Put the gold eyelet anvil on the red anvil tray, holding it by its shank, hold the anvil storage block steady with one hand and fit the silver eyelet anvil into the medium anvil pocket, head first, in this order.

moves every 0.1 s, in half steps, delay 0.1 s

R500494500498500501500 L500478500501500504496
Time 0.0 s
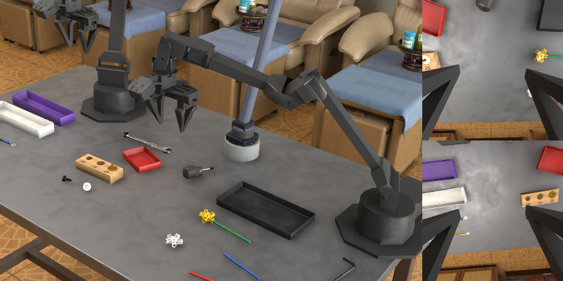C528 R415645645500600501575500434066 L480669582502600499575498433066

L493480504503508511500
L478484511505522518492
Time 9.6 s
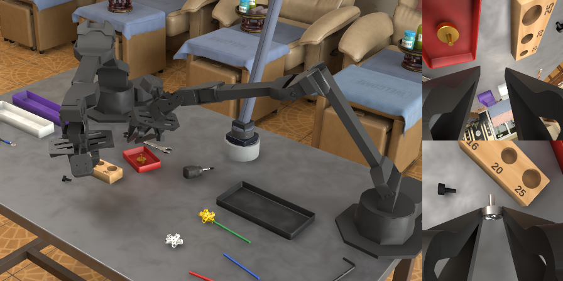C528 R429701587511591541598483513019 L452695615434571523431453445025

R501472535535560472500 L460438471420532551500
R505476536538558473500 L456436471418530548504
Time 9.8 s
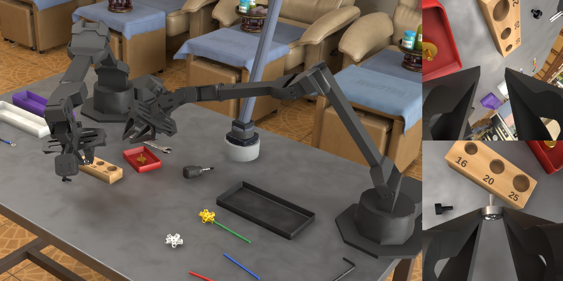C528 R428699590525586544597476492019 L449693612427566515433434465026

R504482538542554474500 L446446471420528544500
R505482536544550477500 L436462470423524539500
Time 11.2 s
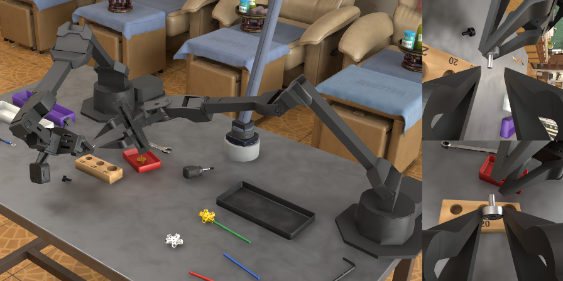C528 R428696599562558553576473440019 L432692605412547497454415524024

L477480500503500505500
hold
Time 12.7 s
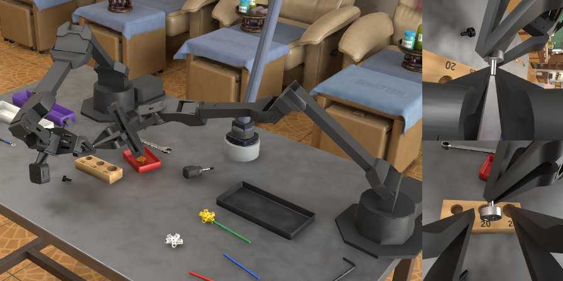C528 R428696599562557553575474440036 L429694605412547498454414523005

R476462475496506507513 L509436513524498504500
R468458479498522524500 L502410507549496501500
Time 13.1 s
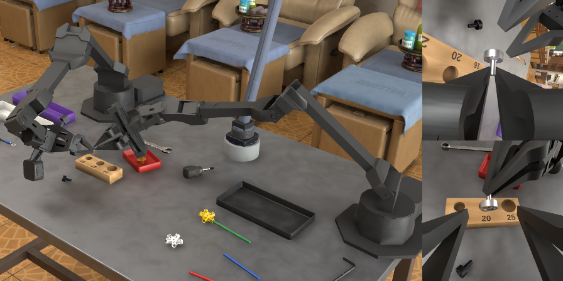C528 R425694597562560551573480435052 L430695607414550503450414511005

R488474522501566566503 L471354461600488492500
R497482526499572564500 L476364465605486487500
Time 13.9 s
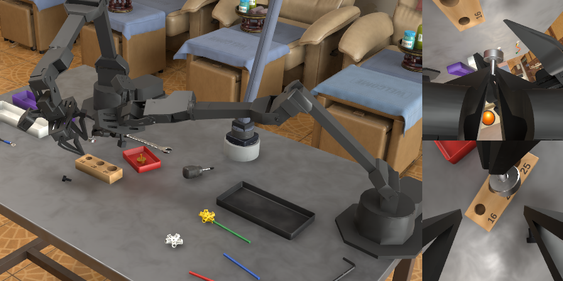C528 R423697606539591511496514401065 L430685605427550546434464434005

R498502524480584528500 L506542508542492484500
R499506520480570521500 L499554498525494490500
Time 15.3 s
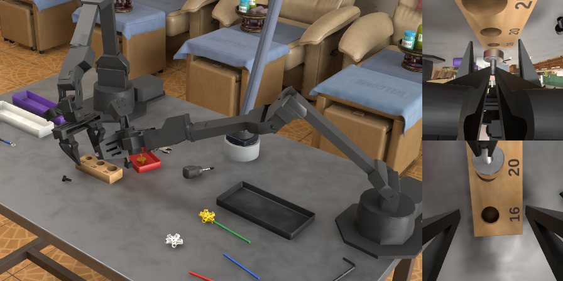C528 R424711611521597485442500419066 L432698606430545555434489425005

R503510497
hold
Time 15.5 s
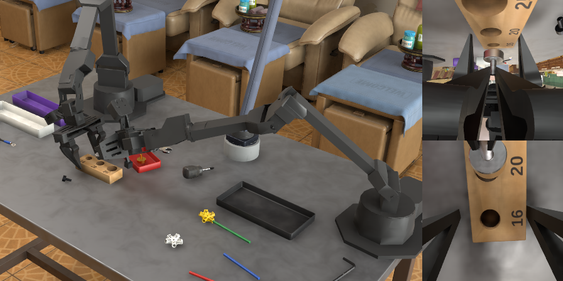C528 R424713611521597485442500419066 L432698606430545555434489425005

R503500497498502499493
hold
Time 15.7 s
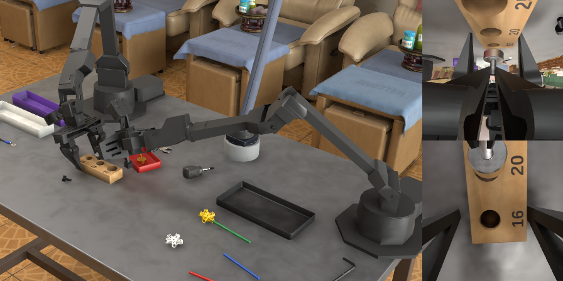C528 R424713611521597485442500419066 L432698606430545555434489425005

R502498499500500500493
R502498499500500500493
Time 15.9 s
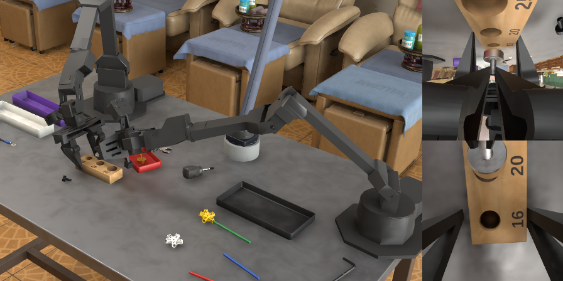C528 R424713611521597484442499419056 L432698606430545555434489425005

R502498499500500500493
R501496498500500500493
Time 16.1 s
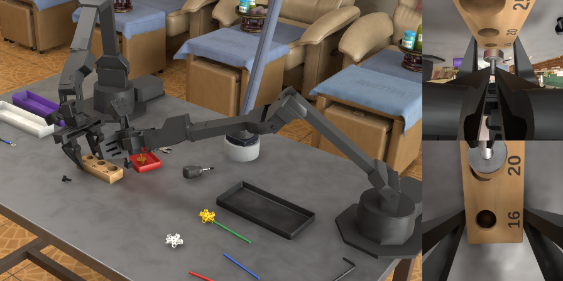C528 R424713611521597485441500419049 L432698606430545555434489425005

R501496496498500499493
hold
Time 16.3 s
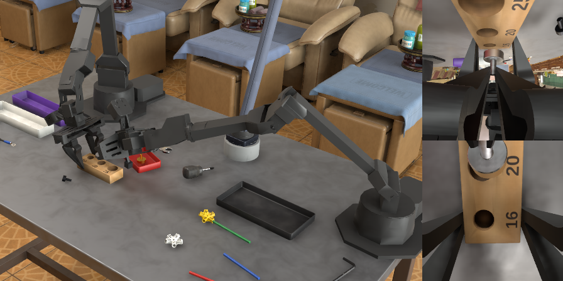C528 R424713611521597485441500419048 L432698606430545555434489425005

R501496496498500499493
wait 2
L494488500503502503500
L493492504507506506500
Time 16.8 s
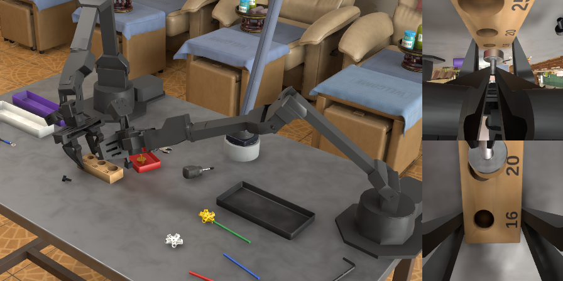C528 R424713611521597485441500419048 L432698606430545555434489425005

L493498504
L491496502507504506500
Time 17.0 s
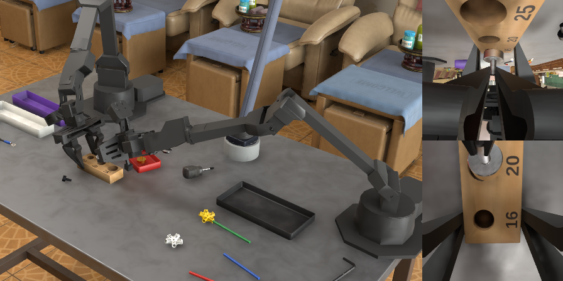C528 R424713611521597485441500419048 L433701607431545557433490427005

L494500498
L497502497504500501500
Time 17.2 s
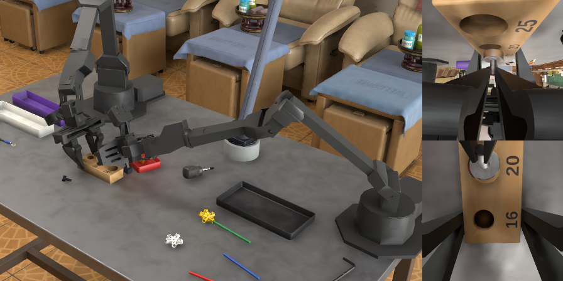C528 R424713611521597485441500419048 L433703607432544558432491427005

L497498497
L499496498
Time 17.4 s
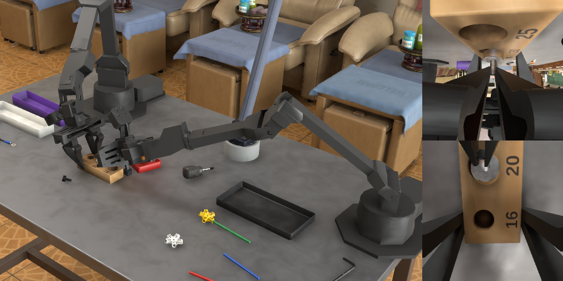C528 R424713611521597485441500419048 L432703607432544559432491427005

L501484496501500502500
L501474496501500504500
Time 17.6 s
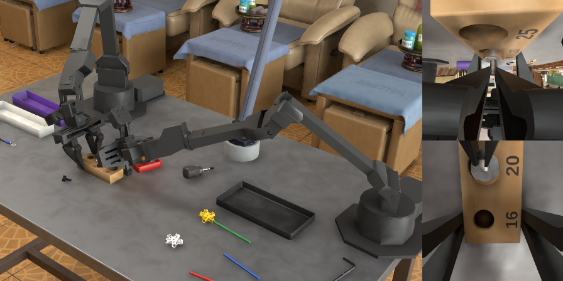C528 R424713611521597485441500419048 L432703607432543559432491427005

L501484496501500502500
L501498498501500498500
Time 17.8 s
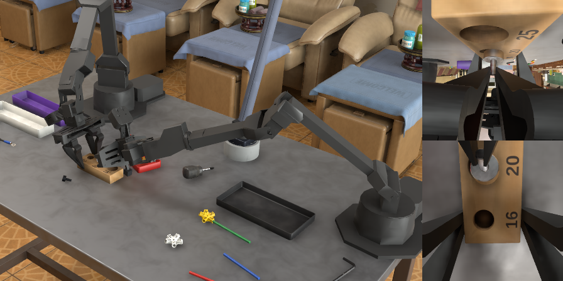C528 R424713611521597485441500419048 L433703607432543559432491428005

L499504498498500493500
L496512499495500488500
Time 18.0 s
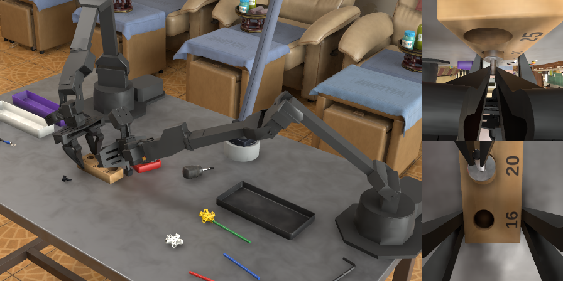C528 R424713611521597485441500419048 L433704607432544559432491428005

L496518499491502481500
L496524499487502478500
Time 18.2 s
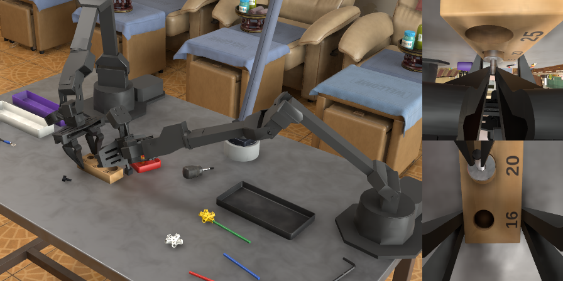C528 R424713611521597485441500419048 L433704607433546559432494427005

L496524499485504477500
L497524497485504479500
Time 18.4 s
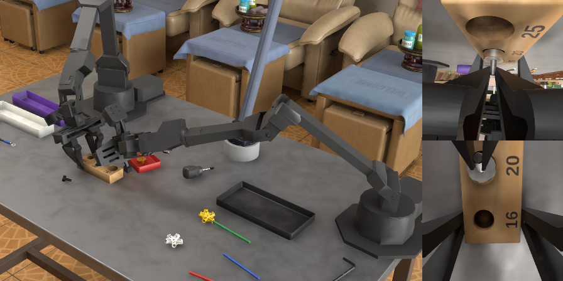C528 R424713611521597485441500419048 L432703608437551558432498427005

hold
hold
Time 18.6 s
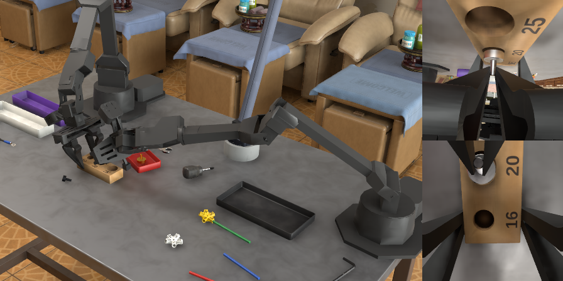C528 R424713611521597485441500419048 L432703608440556557431499428005

L502524492
hold
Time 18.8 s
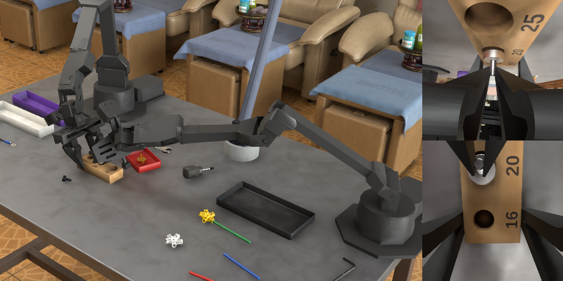C528 R424713611521597485441500419048 L432703608441557557430499428005

L502518492
L498484493501498504500
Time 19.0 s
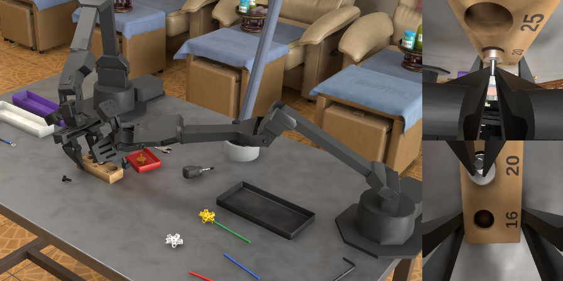C528 R424713611521597485441500419048 L432703608441557556430498428005

L495450495505498514500
L495442495508498525500
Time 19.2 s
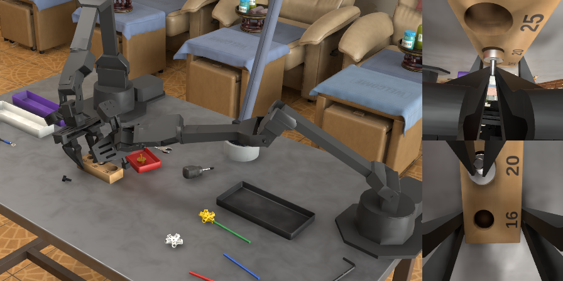C528 R424713611521597485441500419048 L432703608441557557430498428005

L497438495510498532500
L497438495512496532500
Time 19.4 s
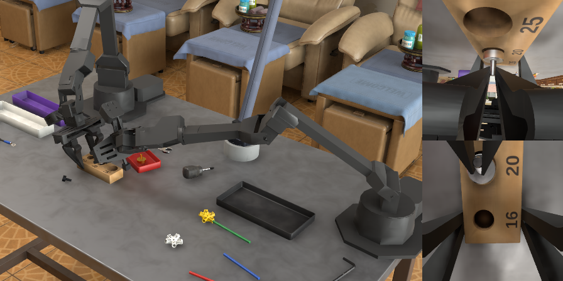C528 R424713611521596484441500419048 L432703608438554557430495429005

L495438495511494528500
L493438494511494520500
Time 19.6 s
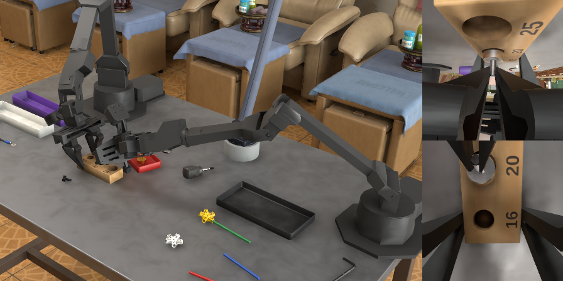C528 R424713611521596484441500419048 L432703608435548558430490429005

L493438496
hold
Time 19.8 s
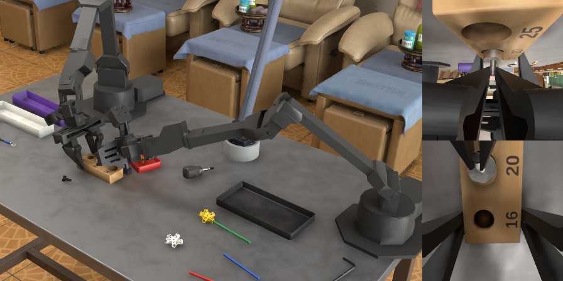C528 R424713611521596484441500419048 L432703608432545558431490428005

hold
L494438498
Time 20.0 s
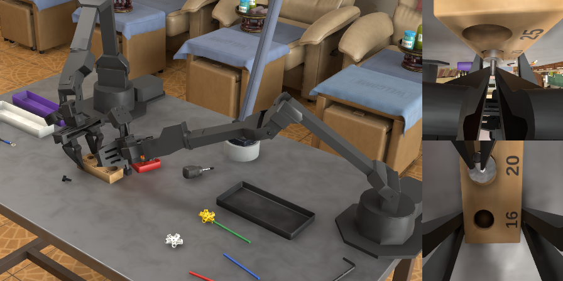C528 R424713611521596484441500419048 L432703608432544559432491428005

L497438497
hold
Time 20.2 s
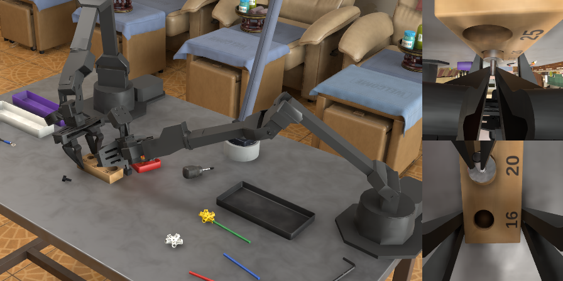C528 R424713611521596484441500419048 L432704608432544559432491428005

L497438495
hold
